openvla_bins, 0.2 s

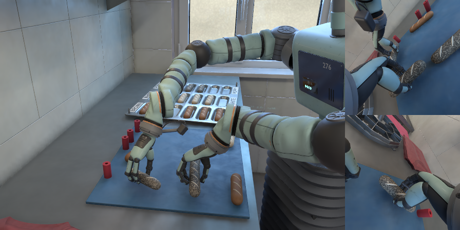R -82 166 806, 1 92 39, -65 31 -70, 26, tips 13 21 104, 17 59 105, 4 60 105. L 59 170 791, 2 92 39, 100 1 -7, 27, tips 13 -20 105, 18 -59 106, 3 -60 105. Base. Camera 1270, -1 -92 -39

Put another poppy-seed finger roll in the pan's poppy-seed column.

128 107 119 128 128 128 70 128 128 128 128 128 128 128 128 128 128 107 120 128 128 128 74 128 128 128 128 128 128 128 128 128 128 128 128
